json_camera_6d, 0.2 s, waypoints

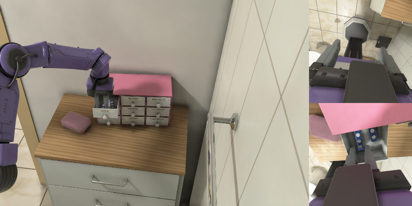R -204 8 1265, -4 74 67, 100 3 3, 22. L -602 -86 982, -4 74 67, 99 11 -5, 94. Camera 1020, 4 -74 -67
{"right": {"position": [-0.204, 0.008, 1.265], "rotation": [-0.004, -0.669, 0.743, 0.999, 0.028, 0.030], "gripper": 0.022}, "left": {"position": [-0.602, -0.086, 0.982], "rotation": [0.112, -0.660, 0.743, 0.993, 0.107, -0.055], "gripper": 0.094}}

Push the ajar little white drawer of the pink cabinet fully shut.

{"right": {"position": [-0.204, -0.001, 1.235], "rotation": [-0.004, -0.668, 0.744, 0.999, 0.028, 0.030], "gripper": 0.022}, "left": {"position": [-0.602, -0.086, 0.981], "rotation": [0.112, -0.660, 0.743, 0.993, 0.107, -0.055], "gripper": 0.094}}
